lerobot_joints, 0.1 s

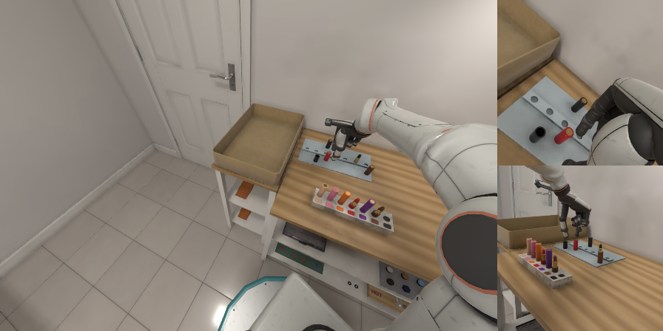R joints -29 17 93 -13 40 -7, 638 335 96, -2 -2 -100, 89 45 -2, 25, tips 21 34 177, 21 99 179, 9 61 105, -14 57 94, -31 55 85. Torso joints 347. Base. Camera -4 214 611, 46 47 -75, 72 -70 0
{"j1.pos": -28.8, "j2.pos": 16.7, "j3.pos": 93.4, "j4.pos": -12.8, "j5.pos": 39.6, "j6.pos": -6.8, "grip.pos": 18, "thumb_x.pos": 21.5, "thumb_y.pos": 34.3, "thumb_z.pos": 176.7, "index_x.pos": 21.2, "index_y.pos": 98.9, "index_z.pos": 178.7, "middle_x.pos": 8.6, "middle_y.pos": 61.3, "middle_z.pos": 104.6, "ring_x.pos": -13.8, "ring_y.pos": 57.5, "ring_z.pos": 93.8, "little_x.pos": -30.6, "little_y.pos": 55.1, "little_z.pos": 84.6, "t1.pos": 347.3, "forward.pos": 0.0, "left.pos": 0.0, "turn_left.pos": 0.0}

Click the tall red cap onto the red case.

{"j1.pos": -29.2, "j2.pos": 20.9, "j3.pos": 88.9, "j4.pos": -12.6, "j5.pos": 38.7, "j6.pos": -5.9, "grip.pos": 18, "thumb_x.pos": 21.6, "thumb_y.pos": 34.4, "thumb_z.pos": 176.7, "index_x.pos": 20.9, "index_y.pos": 98.1, "index_z.pos": 178.5, "middle_x.pos": 8.4, "middle_y.pos": 61.7, "middle_z.pos": 105.1, "ring_x.pos": -13.9, "ring_y.pos": 57.6, "ring_z.pos": 93.1, "little_x.pos": -30.4, "little_y.pos": 55.0, "little_z.pos": 84.7, "t1.pos": 347.3, "forward.pos": 0.0, "left.pos": -0.1, "turn_left.pos": 0.0}
